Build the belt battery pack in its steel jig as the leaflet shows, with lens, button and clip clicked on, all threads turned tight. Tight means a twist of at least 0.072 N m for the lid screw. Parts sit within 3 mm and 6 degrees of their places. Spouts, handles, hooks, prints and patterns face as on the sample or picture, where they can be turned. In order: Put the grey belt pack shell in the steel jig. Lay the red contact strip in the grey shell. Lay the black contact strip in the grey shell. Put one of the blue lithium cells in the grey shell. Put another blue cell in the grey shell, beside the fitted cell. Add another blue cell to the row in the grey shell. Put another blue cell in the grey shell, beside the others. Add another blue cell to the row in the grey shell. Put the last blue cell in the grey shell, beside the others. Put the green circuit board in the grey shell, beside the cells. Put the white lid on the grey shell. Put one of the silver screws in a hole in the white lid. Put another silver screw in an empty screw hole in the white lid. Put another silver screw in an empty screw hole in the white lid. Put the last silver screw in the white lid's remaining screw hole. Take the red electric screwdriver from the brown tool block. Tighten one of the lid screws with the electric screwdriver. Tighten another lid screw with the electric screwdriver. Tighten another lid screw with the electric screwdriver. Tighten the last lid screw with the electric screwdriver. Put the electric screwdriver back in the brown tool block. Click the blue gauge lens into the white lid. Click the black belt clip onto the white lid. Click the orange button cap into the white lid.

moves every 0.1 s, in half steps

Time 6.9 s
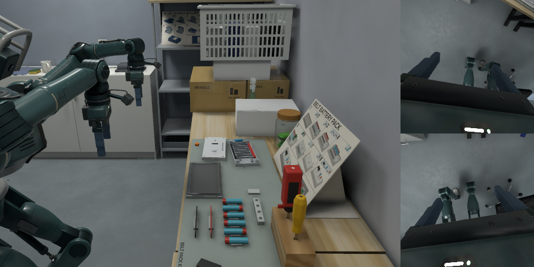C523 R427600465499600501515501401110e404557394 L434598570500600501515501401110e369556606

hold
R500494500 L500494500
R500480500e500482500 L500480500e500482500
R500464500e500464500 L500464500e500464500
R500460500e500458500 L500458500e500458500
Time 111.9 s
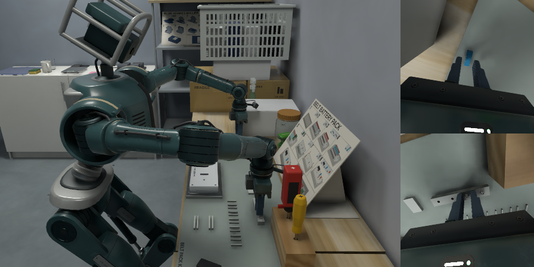C523 R542656463500600500498500400016e498574408 L541653606501600500520500402024e471578625

R500500500
R500500500500500500491
R500500500
hold
hold
hold
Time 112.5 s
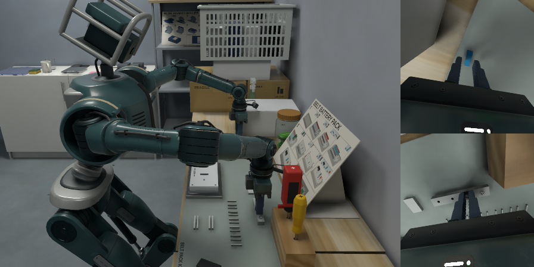C523 R542656463500600500498500400008e498574408 L541653606501600500520500402024e471578625

R500500500500500500497
hold
hold
R500488500
R500474500
R499456502
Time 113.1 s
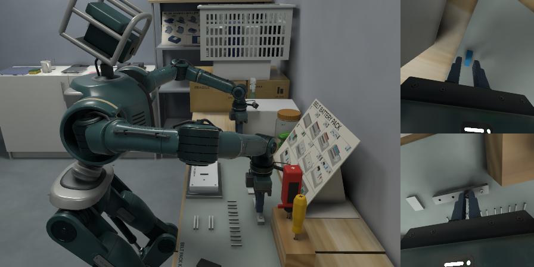C523 R542653463500600500498500400008e497573407 L541653606501600500520500402024e471578625

R494444505
R475440524
R453446542
R435466557
R425488567e507478522
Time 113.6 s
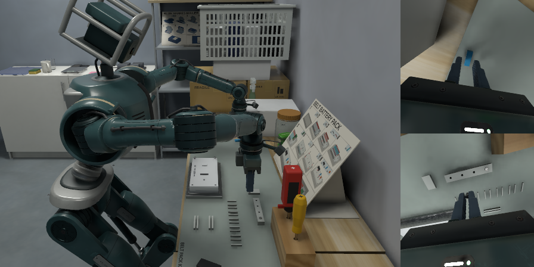C523 R533639471500600500498500400008e496565408 L541653606501600500520500402024e471578625

R424500569502500501500e511484530
R424502569e513488536
R425506567e516492543
R430510563e516492546
R453520542
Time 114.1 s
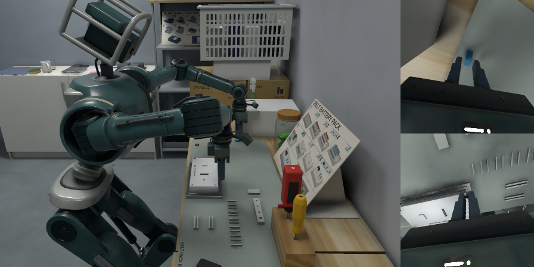C523 R514640488500600500498500400008e500562419 L541653606501600500520500402024e471578625

R479528519
R493520507
hold
hold
R501500498
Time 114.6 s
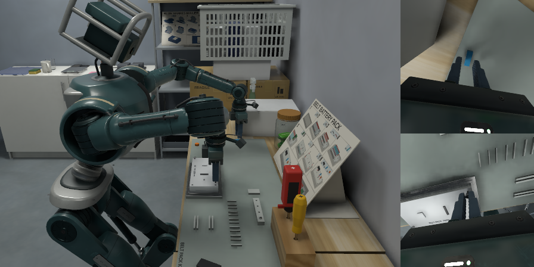C523 R509644493499600500498500400008e501563422 L541653606501600500520500402024e471578625

hold
hold
R498502499
R498506496
R500508497501500498500
R500508500
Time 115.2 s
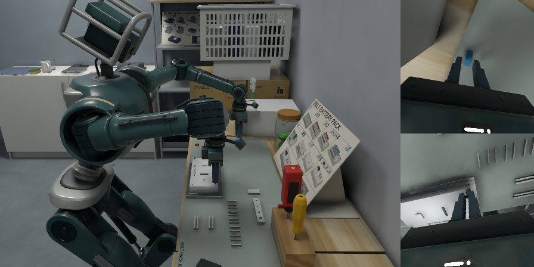C523 R509645492500600501498501400008e501564421 L541653606501600500520500402024e471578625

R500508500
R500510500
R500510500
R500508500
R500506500
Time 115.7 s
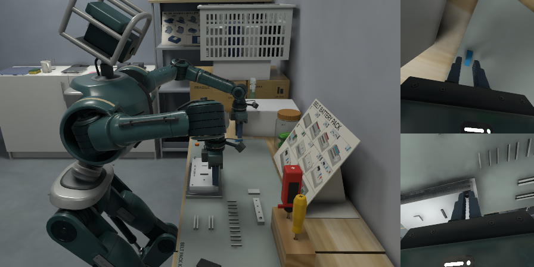C523 R509648492500600501498501400008e502565421 L541653606501600500520500402024e471578625

hold
R500500500
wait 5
R500500500500500500508
hold
hold
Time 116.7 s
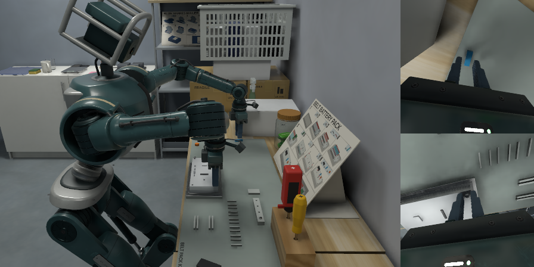C523 R509648492500600501498501400016e502565421 L541653606501600500520500402024e471578625

hold
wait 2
R501490498
R503478495
R518476478
R536480459
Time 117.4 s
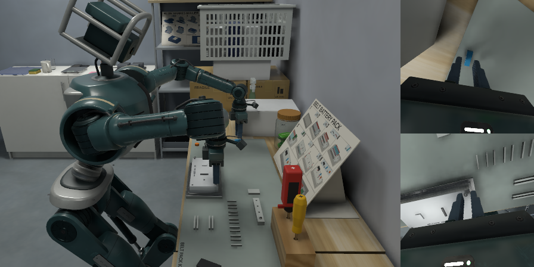C523 R509645491500600501498501400016e501564419 L541653606501600500520500402024e471578625

R552488441
R561496431499500502500
R568500425
R568500425
R565500426
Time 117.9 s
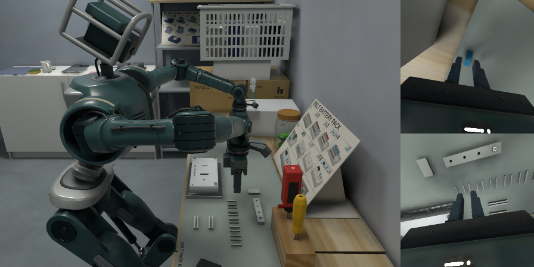C523 R527643471500600501498501400016e495566406 L541653606501600500520500402024e471578625

R564504427
R560518432e491512481
R554530438
R534538463
R511538488
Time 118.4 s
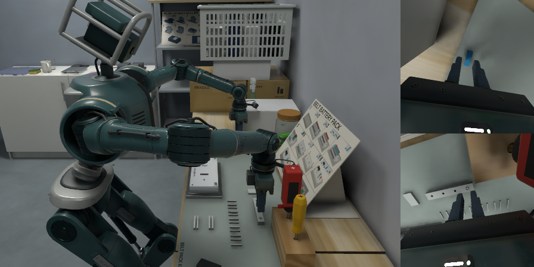C523 R542649455500600501498501400016e493571401 L541653606501600500520500402024e471577625

R500522500
hold
hold
hold
R500508500
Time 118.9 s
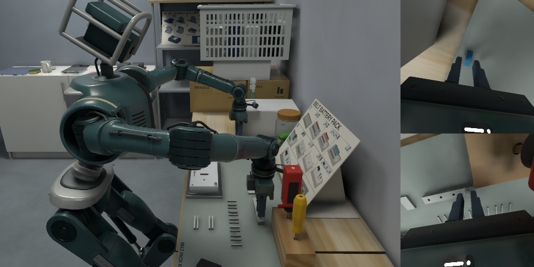C523 R542652455500600501498501400016e494572401 L541653606501600500520500402024e471577625

R502518501497500500500
R500522500
R500520500
R500510500
hold
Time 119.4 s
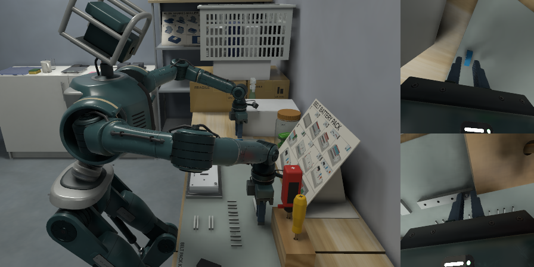C523 R542656455500600500498500400016e495574403 L541653606501600500520500402024e471577625

R500500500501500498491
R500500500
R500500500500500500500
hold
hold
R500500500500500500497
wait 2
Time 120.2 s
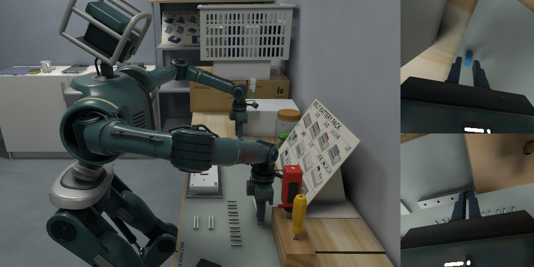C523 R542656455500600500498500400008e495574402 L541653606501600500520500402024e471577625

R502488501
R500474500
R499458502
R494448505
R474440519
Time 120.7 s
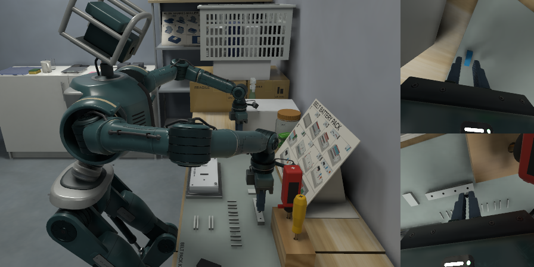C523 R541646456500600500498500400008e493570401 L541653606501600500520500402024e471577625

R451444534e487462494
R432464547e493466503
R423488556e500478507
R420498558502500501500e505486513
R420500558
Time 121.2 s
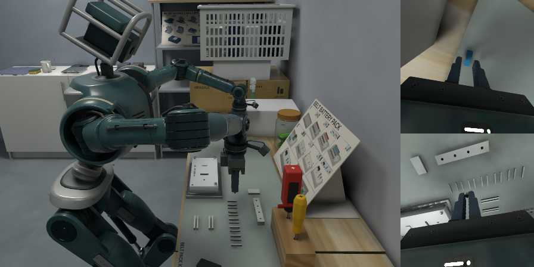C523 R521639470500600500498500400008e492563403 L541653606501600500520500402024e471577625

R420500558
R418500560
R420500558
R420502558e520486548
R420506558e521486557
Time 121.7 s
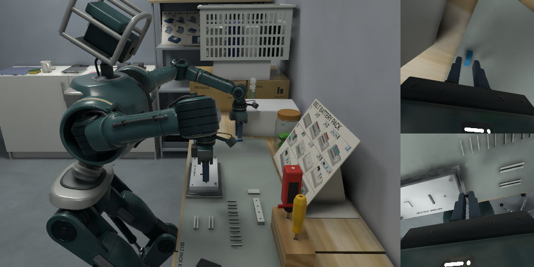C523 R498640486500600500498500400008e497560413 L541653606500600500520500402024e471578625

R425510554502500501500e522494559
R450520536
R476528517
R492520504
hold
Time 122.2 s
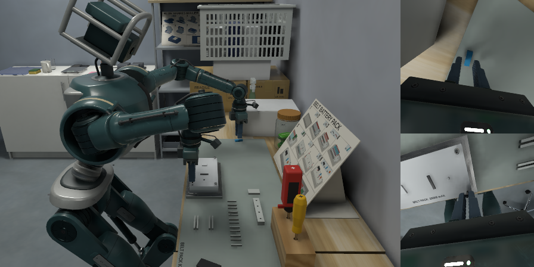C523 R489644492499600500498500400008e501561423 L541653606501600500520500402024e471577625

hold
hold
R500502500501500498500
R498504499
R498504499500500497500
R498504499
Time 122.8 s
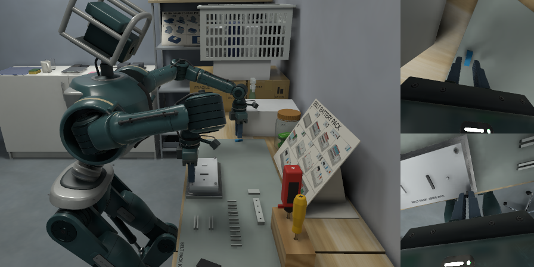C523 R489645492501600501498501400008e501561423 L541653606501600500520500402024e471577625

R498506499
R498508499
R498508499
R499508502
R500500500
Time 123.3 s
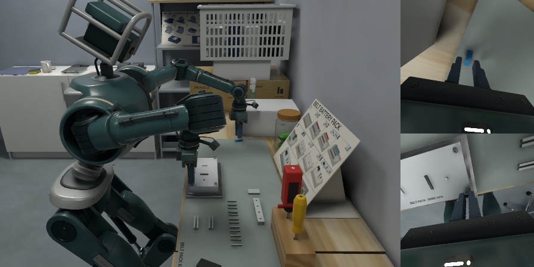C523 R488646492501600501498501400008e502562423 L541653606501600500520500402024e471577625

hold
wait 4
R500502500
R502504501
hold
R499504502
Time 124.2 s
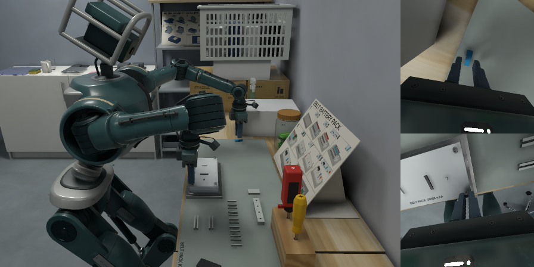C523 R488646492501600501498501400008e502562423 L541653606501600500520500402024e471577625

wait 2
R497504500
R498504499
hold
R500504497
hold
R501504498
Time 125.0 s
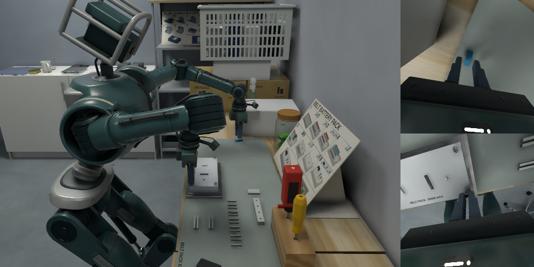C523 R488646492501600501498501400008e501562423 L541653606501600500520500402024e471577625

hold
R500504500
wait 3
R502504501
hold
R500504503
R499504502
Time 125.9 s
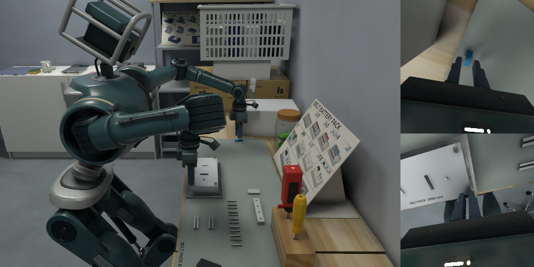C523 R488646492501600500498501400008e502562424 L541653606501600500520500402024e471577625

R497504500
hold
R497504498
hold
R498504496
R501504496
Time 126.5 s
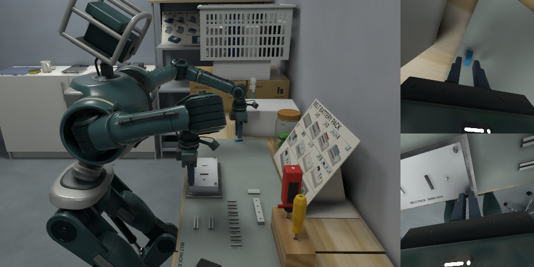C523 R488646492501600501498501400008e502562423 L541653606501600500520500402024e471577625

hold
R500504500
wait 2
R499502502
R499500502
R500498500501500496500
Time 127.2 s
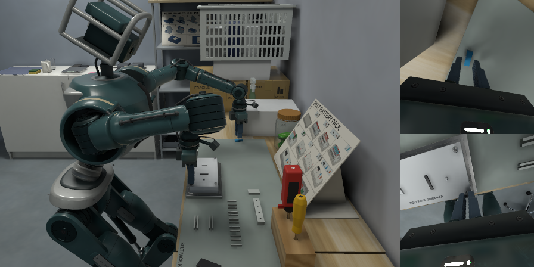C523 R488646492501600501498501400008e502562423 L541653606501600500520500402024e471578625

R500496500503500490500
R500498500503500490500
R502504501
R500508500
R500508500
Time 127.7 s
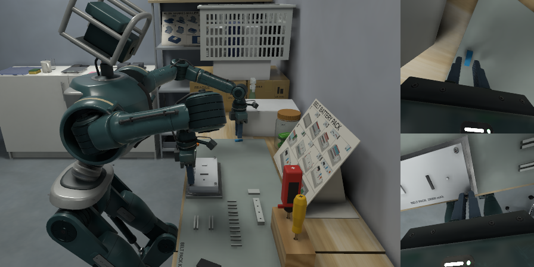C523 R488646492507600502498502400008e502561424 L541653606501600500520500402024e471577625

R500508500
R500510500
R500500500
hold
hold
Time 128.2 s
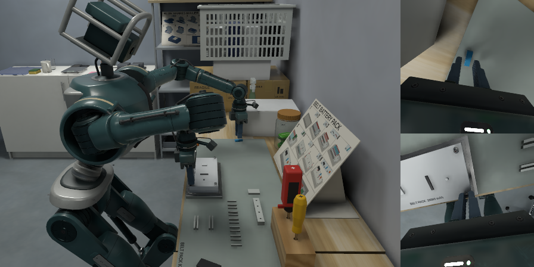C523 R488647492507600502498502400008e502562424 L541653606501600500520500402024e471578625

hold
hold
hold
R501502498
R501504498
hold
R500504500
hold
hold
R498504499
hold
R500504497
hold
hold
R501504498
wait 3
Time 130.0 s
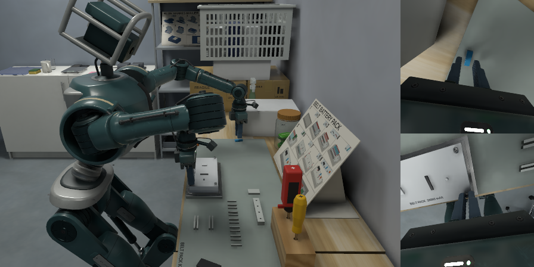C523 R488647492507600502498502400008e502562424 L541653606501600500520500402024e471577625

R500502500
R500498500
hold
R501502498
R501506498
R500508500
R500500500
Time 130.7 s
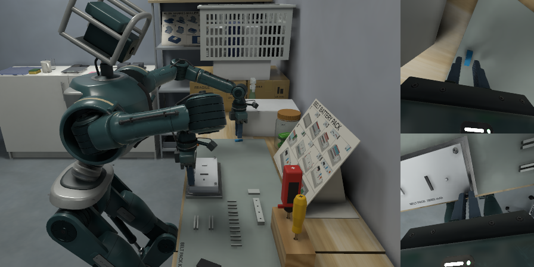C523 R488647492507600502498502400008e502562424 L541653606501600500520500402024e471577625

hold
hold
hold
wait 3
R502498501
hold
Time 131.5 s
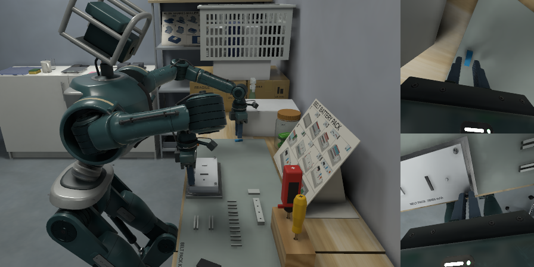C523 R489647492507600502498502400008e502562424 L541653606501600500520500402024e471577625

R502502501
R502506501
R500508500
R500506500
R500504500500500500505
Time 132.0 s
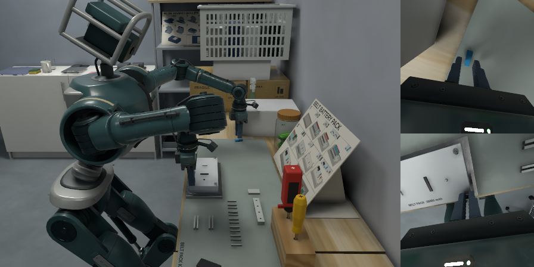C523 R489648492507600502498502400008e502563424 L541653606501600500520500402024e471577625

R500500500
hold
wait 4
R500500500500500500510
R500500500500500500508
hold
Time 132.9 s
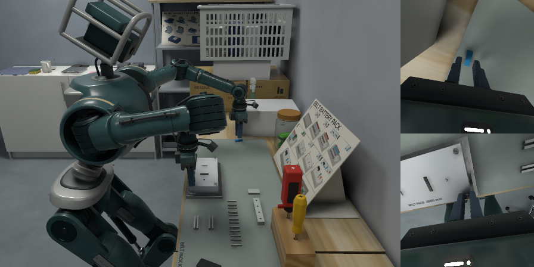C523 R489648492507600502498502400016e502563424 L541653606501600500520500402024e471577625

hold
hold
hold
R500488500
R500472500500502500500
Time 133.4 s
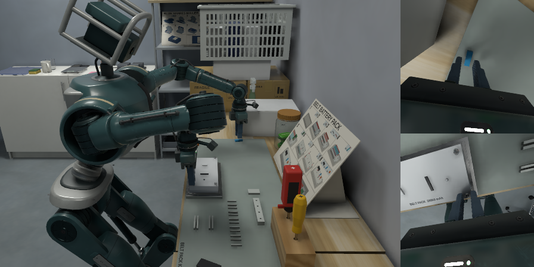C523 R489646492507600502498502400016e502562424 L541653606501600500520500402024e471577625

R499450502500508500500
R499428502500516500540
R500410500502528501540
R500400500500536503540
R498394499499538502500e468440487
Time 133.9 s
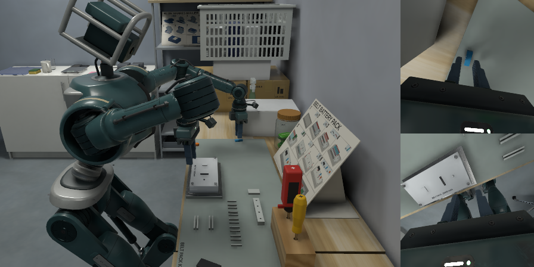C523 R489624492506600500475502403040e497551420 L541653606501600500520500402024e471577625

R501396498499538502500e465442487
R507396493500538503500e464452482
R519404484500538503500e466462476
R543432464500538503500
R567462447500538503500
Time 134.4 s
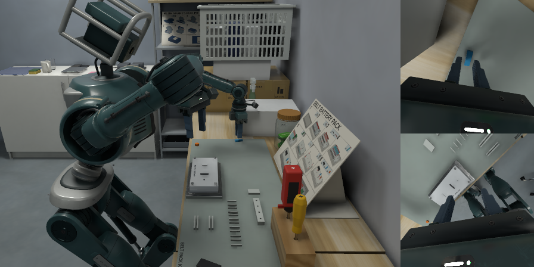C523 R495600487504600499442501418058e487540413 L541653606501600500520500402024e471577625

R578486438500538503500
R582498433500538500500
R582502433500538500500e487516464
R582502433500538500500e488514472
R582500433500538500500e493514478
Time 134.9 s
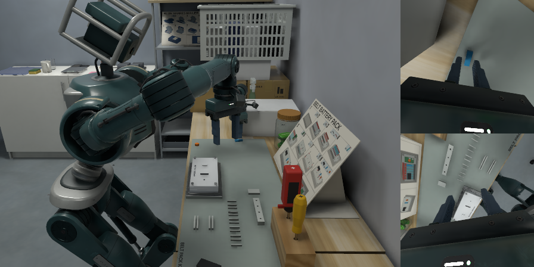C523 R518599468502600499417501445058e483545402 L541653606501600500520500402024e471578625

R581500435502536501500e499514487
R582500436502536501500
R581502435500538500500
R582500433500538500500
R582500436500538500500
